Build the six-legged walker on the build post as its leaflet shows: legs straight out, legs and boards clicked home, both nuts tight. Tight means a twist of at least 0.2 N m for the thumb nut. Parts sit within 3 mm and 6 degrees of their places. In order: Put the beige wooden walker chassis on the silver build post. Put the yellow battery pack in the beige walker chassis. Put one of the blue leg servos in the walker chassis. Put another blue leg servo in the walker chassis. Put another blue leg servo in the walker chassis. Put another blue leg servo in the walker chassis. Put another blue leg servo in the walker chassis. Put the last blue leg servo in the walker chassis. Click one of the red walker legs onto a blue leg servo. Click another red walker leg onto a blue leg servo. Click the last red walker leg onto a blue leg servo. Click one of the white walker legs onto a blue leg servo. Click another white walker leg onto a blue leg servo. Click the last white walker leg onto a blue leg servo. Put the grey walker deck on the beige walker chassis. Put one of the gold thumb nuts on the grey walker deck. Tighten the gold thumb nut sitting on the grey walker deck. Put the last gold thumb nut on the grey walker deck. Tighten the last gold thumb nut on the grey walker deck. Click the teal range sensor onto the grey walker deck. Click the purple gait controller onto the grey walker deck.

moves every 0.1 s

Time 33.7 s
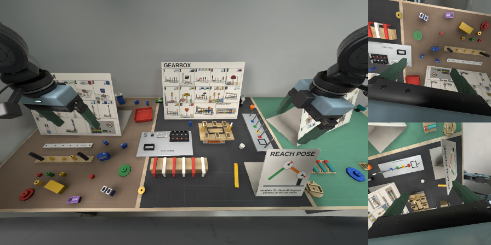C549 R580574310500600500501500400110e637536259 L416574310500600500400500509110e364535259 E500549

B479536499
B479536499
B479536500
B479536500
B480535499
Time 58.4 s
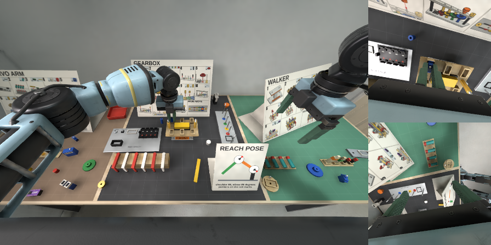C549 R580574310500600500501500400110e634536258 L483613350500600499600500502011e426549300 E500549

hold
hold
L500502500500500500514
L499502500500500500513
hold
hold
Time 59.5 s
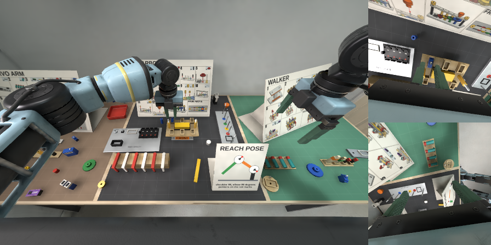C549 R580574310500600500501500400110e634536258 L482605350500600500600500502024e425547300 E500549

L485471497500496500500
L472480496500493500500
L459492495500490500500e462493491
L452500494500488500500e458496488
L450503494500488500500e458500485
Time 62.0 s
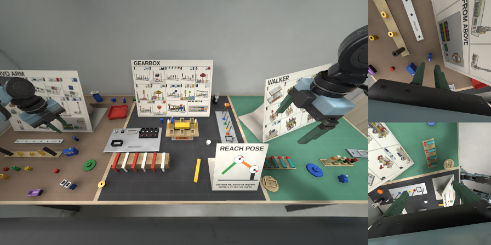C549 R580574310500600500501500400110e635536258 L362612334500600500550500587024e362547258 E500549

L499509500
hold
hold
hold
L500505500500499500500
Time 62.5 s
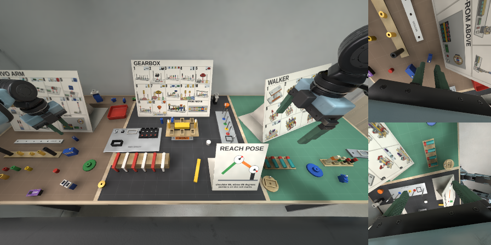C549 R580574310500600500501500400110e634536258 L362613334500600500550500587024e362547258 E500549

L501512500500498500500
L501520500499498500500
L500525500499498500500
L501525500
L501521500500499501500e503504504
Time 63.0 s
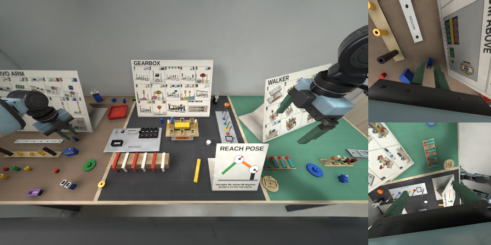C549 R580574310500600500501500400110e634536258 L362625334500600499547501588024e364551260 E500549

L500515500
L500509500
hold
L500501500
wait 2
L500500500500500500476
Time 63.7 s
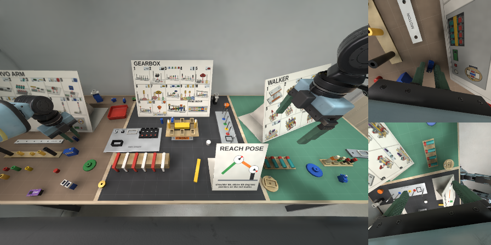C549 R580574310500600500501500400110e634536258 L362629334499600499547502588024e364552261 E500549

hold
hold
hold
L500497500
L500493500
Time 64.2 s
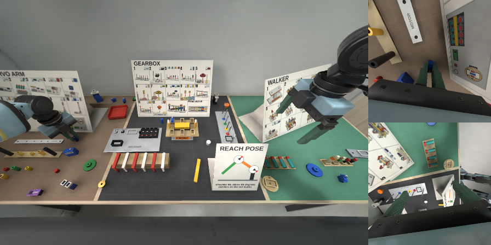C549 R580574310500600500501500400110e634536258 L362629333499600499547502588011e364552261 E500549

L500484500
L500472500
L500461500
L501453500
L508455501500496499500
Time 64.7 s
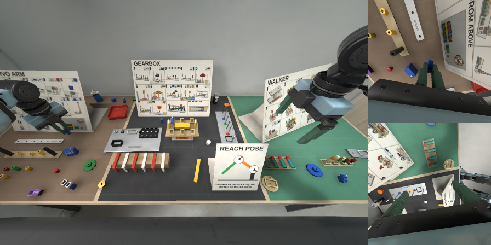C549 R580574310500600500501500400110e635536258 L362611334499600499547501589011e362547258 E500549

L518464502500492499500
L531477503499487500500e503490506
L543488505499481500500e506492511
L550494507500477500500
L553496507500476500500
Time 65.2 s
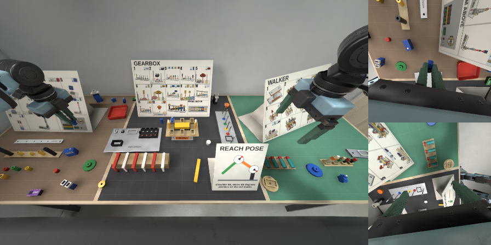C549 R580574310500600500501500400110e634536258 L381600336499600499519501598011e364543262 E500549

L553497506499476500500
L553497506500476499500
L553497506500476499500e516497521
L553497506500476500500e519496523
L553497507500476500500e522498524
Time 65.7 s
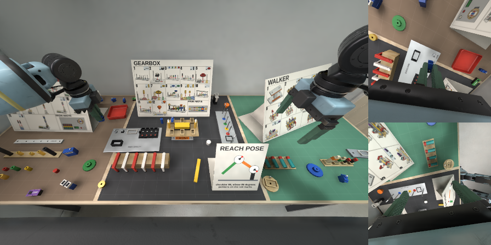C549 R580574310500600500501500400110e634536258 L410597340499600499473501596011e373542273 E500549

L553497507500477500500e525497525
L553497506500477500500
L553497506500476499500
L552497506500476499500
L552497506500476500500
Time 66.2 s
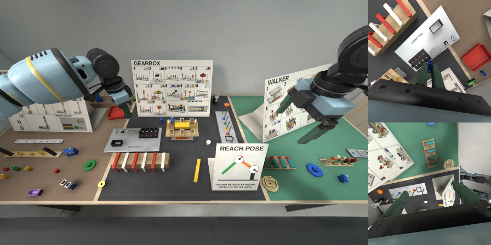C549 R580574310500600500501500400110e634536258 L437596343499600499437500578011e389542287 E500549

L553496507500476500500e538496522
L553496507500476500500e538495519
L553496506501476500500e541497518
L552498506501476500500e543499516
L552496507501476500500e547497514
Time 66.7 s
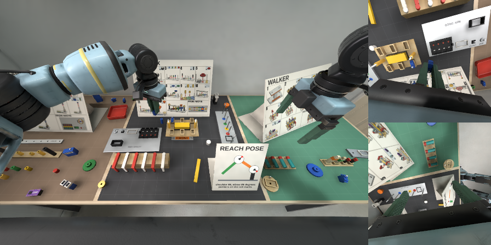C549 R580574310500600500501500400110e634536258 L466594347499600499409499542011e411540298 E500549

L553497506500477500500e548498510
L549500506500478499500e547500508
L542508505501481499500e541504505
L530517504501487500500
L516525503501493500500
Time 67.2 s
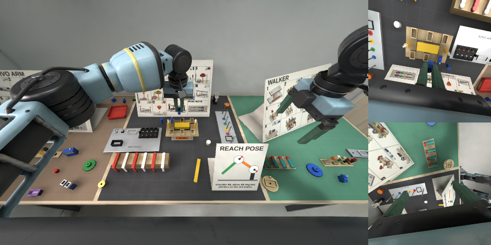C549 R580574310500600500501500400110e634536258 L493597350499600499400499501011e435541301 E500549

L506526501500497500500
L502518500
L501510500
hold
hold
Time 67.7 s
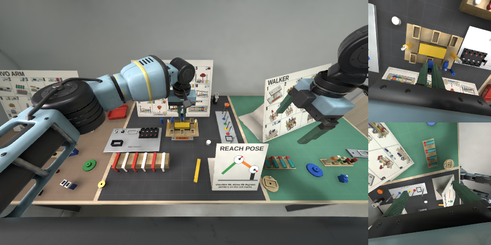C549 R580574310500600500501500400110e634536258 L495606351499600499400499499011e437546301 E500549

hold
L500503501500499499500
L500506501
L500509501
L500510501
L500511500
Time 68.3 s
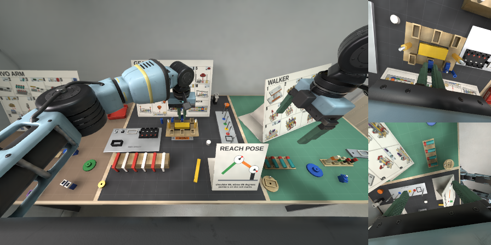C549 R580574310500600500501500400110e634536258 L495609351500600499400500498011e438548301 E500549

L500511500
L500510500
L500506500
hold
hold
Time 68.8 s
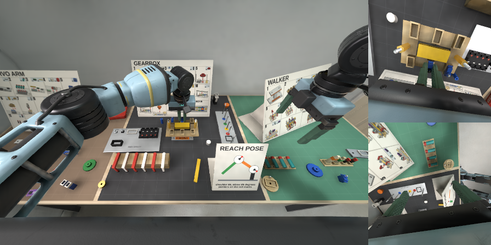C549 R580574310500600500501500400110e634536258 L495613351500600499400500498011e438550301 E500549

hold
L500501500500500500515
L500501500500500500513
hold
hold
L500497500
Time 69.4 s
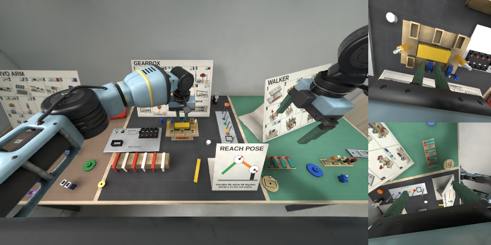C549 R580574310500600500501500400110e634536258 L495613351500600499400500498024e438550301 E500549

L500493500
L500484500
L499473499e496483501
L493466496e488479501
L484466492e477481500
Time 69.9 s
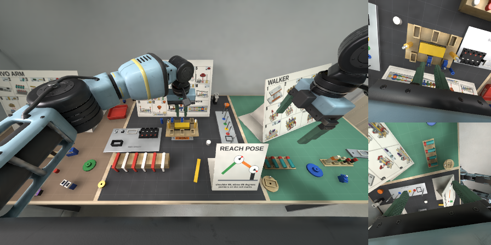C549 R580574310500600500501500400110e634536258 L494604351500600499400500498024e435544301 E500549

L473472487e463485497
L463480481
L456484478
L454487476
L454487476
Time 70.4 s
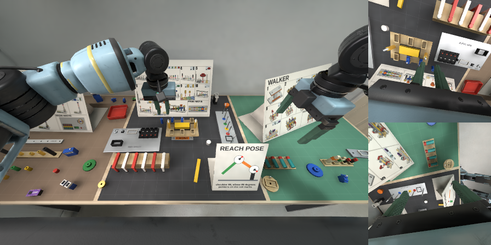C549 R580574310500600500501500400110e635536258 L476591341500600500400500498024e410539297 E500549

L454488476e452493480
L454487476e454492477
L453487476e456494474
L453488476
L454487476
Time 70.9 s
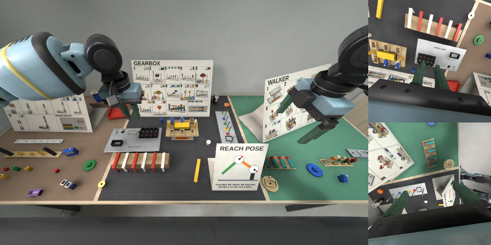C549 R580574310500600500501500400110e634536258 L448583327500600500400500498024e385536284 E500549

L454487476500500500500
L453487476
L454488477
L457488478e473498464
L464490482e479496468
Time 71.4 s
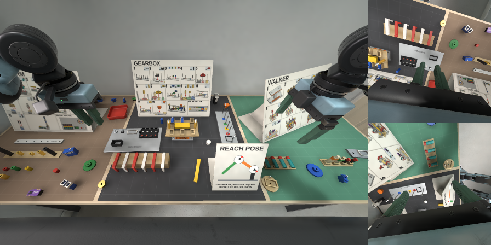C549 R580574310500600500501500400110e635536258 L426577315500600500400500498024e366535264 E500549

L475493487
L486496493
L494499497
hold
hold
hold
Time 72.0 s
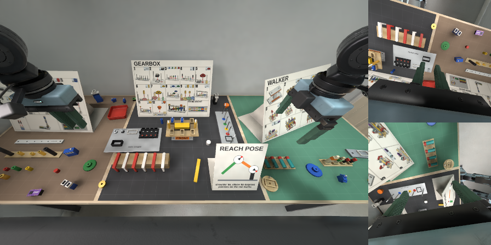C549 R580575310500600500501500400110e634536258 L416574310500600500400500498024e362535257 E500549

B499498500
B499495500
B498491500
B497486500
B496482500
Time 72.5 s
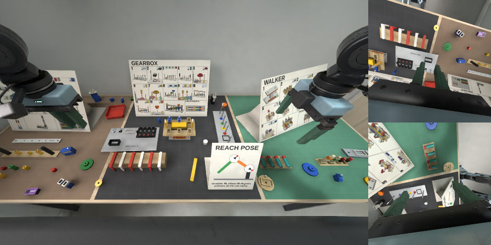C549 R580574310500600500501500400110e634536258 L416575310500600500400500498024e361535258 E500549

B495479500
B494477500
B493474500
B493471499
B493468499
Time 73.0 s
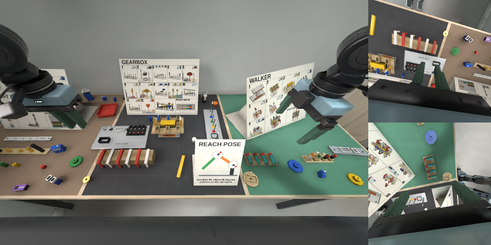C549 R580574310500600500501500400110e633536258 L416574310500600500400500498024e361535258 E500549

B492466500
B492465500
B491464500
B491463500
B491462500
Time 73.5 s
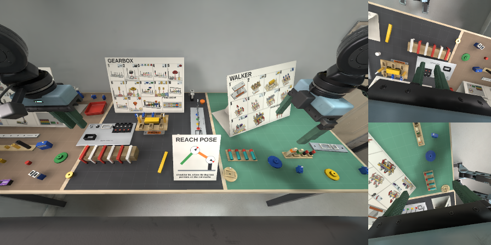C549 R580574310500600500501500400110e632536258 L416574310500600500400500498024e360535258 E500549

B491462499
B491463499
L500500500 B492464500
B492465500
B492467500
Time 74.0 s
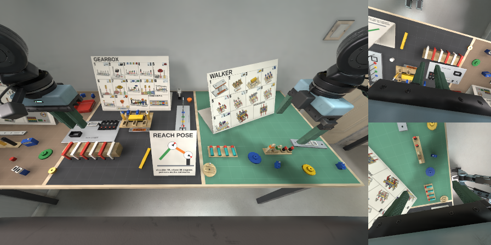C549 R580575310500600500501500400110e633536258 L416574310500600500400500498024e360535258 E500549

B493469500
B493471500
B494474499
B495478499
B495481500
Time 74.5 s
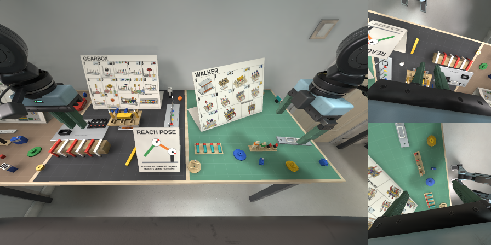C549 R580575310500600500501500400110e633536258 L416574310500600500400500498024e361535258 E500549

B496484500
B497487500
B498491500
B499495500
hold
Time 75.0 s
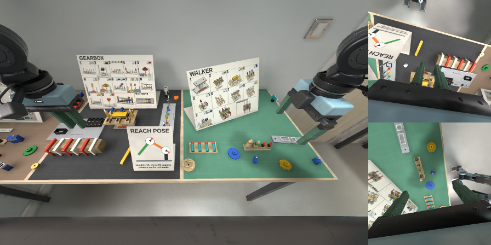C549 R580575310500600500501500400110e634536258 L416574310500600500400500498024e362535258 E500549

hold
hold
hold
hold
R500505499500496500460
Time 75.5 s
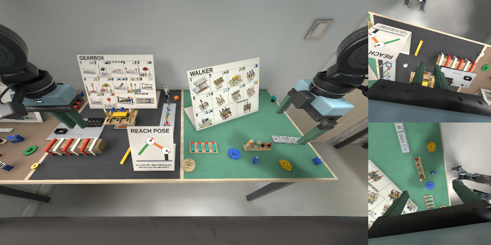C549 R580575310500600500502500400110e634536258 L416574310500600500400500498024e362535258 E500549

R499511499500491500460
R498519498500484500460
R498526497500478500460
R498530496500474500460
R498532496500473499461
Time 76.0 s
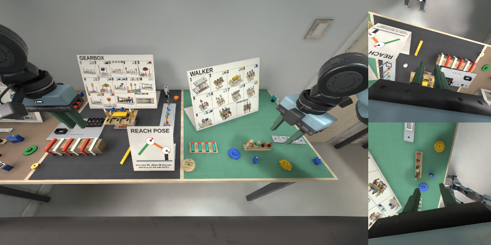C549 R579588309500600500539500408041e635541257 L416574310500600500400500498024e362535257 E500549

R498533496500472499500
R498533497500472500500
R498532497500472500500e501507498
R497532496500473500500
R497531496500474500500
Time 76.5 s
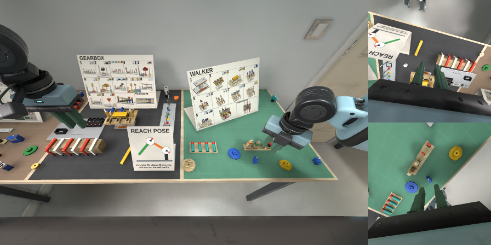C549 R578606307500600500580500440024e636546256 L416575310500600500400500498024e362535258 E500549

R498528496500476500500
R498521498500482500500
R499514498500488500500
R500506499500494500500
hold
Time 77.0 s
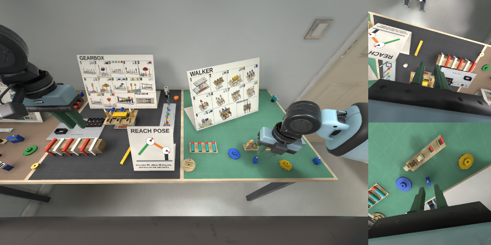C549 R577614306500600500593500462024e635549256 L416575310500600500400500498024e362535258 E500549

hold
R499505501500499500500
R498511501500498500500
R497517500500497501500
R497521500501496501500
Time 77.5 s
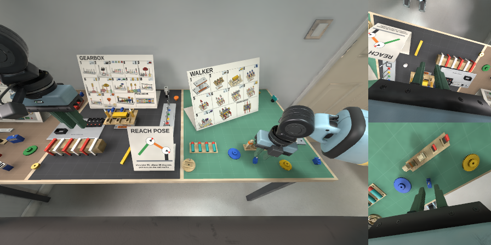C549 R576620306499600500594501466024e635551257 L416575310500600500400500498024e362535258 E500549

R498523500
R499520500500499500500
R500514500
R500509500
hold
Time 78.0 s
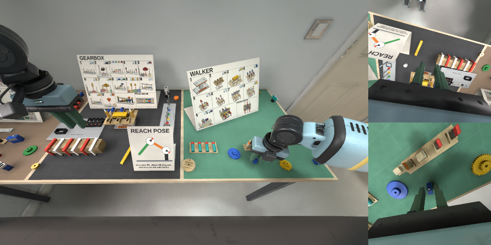C549 R576628306499600500594501467024e634555258 L416575310500600500400500498024e362535258 E500549

R500501500
Re500497501
hold
hold
R500500500500500500476
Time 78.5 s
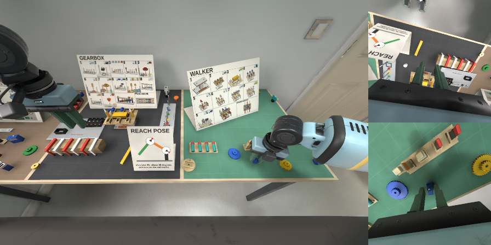C549 R576628306499600500594501467024e634554258 L416575310500600500400500498024e362535258 E500549

hold
hold
hold
R500499500
R500496500
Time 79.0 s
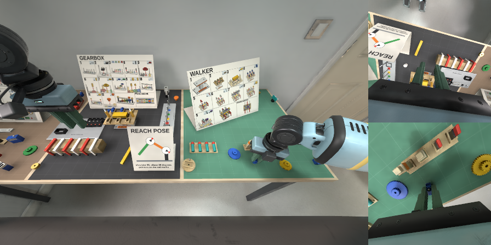C549 R576628306499600500594501467011e634554258 L416575310500600500400500498024e362535258 E500549

R500491500
R500483500
R500476500
R500472500
R500470500
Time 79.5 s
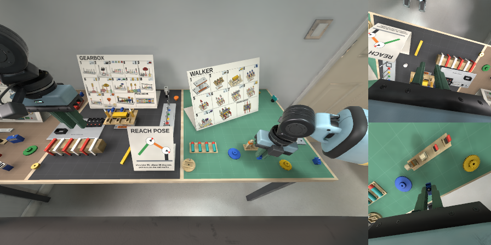C549 R576616306499600501594501467011e635551257 L416575310500600500400500498024e362535258 E500549

R499470500
R500470501
R500470501
R500470500e500487501
R500471500
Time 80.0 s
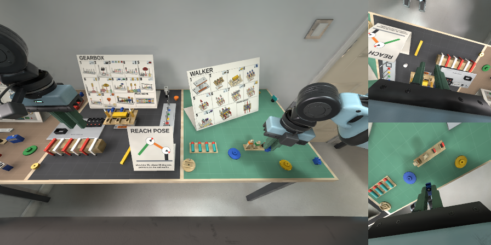C549 R576599306499600501595501467011e635545257 L416574310500600500400500498024e362535257 E500549

R500474500
R500481500
R500489500
R500495500
hold
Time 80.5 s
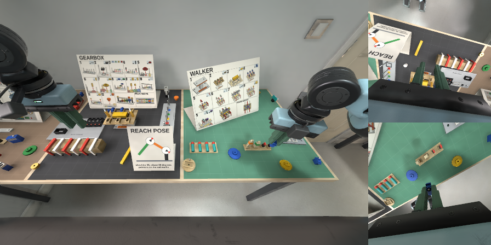C549 R576592306499600500595501467011e635542257 L416574310500600500400500498024e362535257 E500549

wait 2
B500501500
B502504500
B504508500
B505511500
B506515500
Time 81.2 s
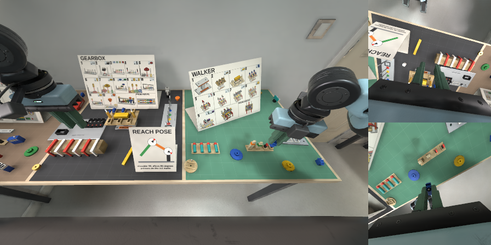C549 R576592306499600500595501467011e635542257 L416574310500600500400500498024e362535257 E500549

B508519500
B510522500
B512525500
R499500501 B513527500
B513530500
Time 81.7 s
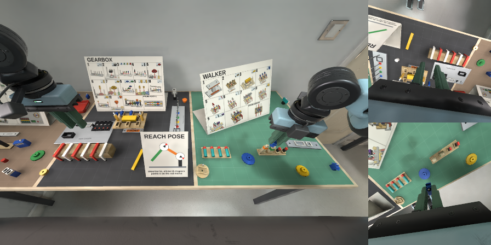C549 R576592306499600500595501467011e635542257 L416574310500600500400500498024e362535257 E500549

B514532500
B515534499
B516536499
B517537500
B517537500
